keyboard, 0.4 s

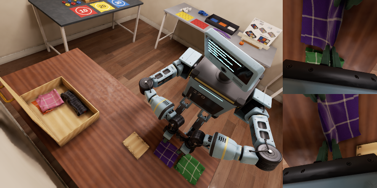R 350 953 406, -2 99 -15, -64 -13 -76, 13. L 433 951 334, -15 99 -4, 64 13 76, 4. Base. Camera 1005, 15 76 63, 98 -19 0

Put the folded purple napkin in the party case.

R> a8 r25 s9 k2 j2 x6 L> a8 r25 s9 k2 j2 x4
